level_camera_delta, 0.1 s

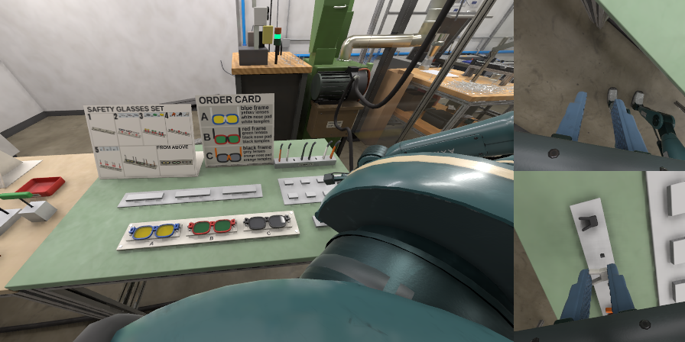R 278 465 323, -2 100 0, -8 0 100, 21. L -525 394 43, 0 100 1, 82 0 57, 32. Base. Head -40 42. Camera 525, 0 67 74, 100 0 0

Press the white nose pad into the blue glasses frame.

R446496495500500500490 L500500500 B500500500
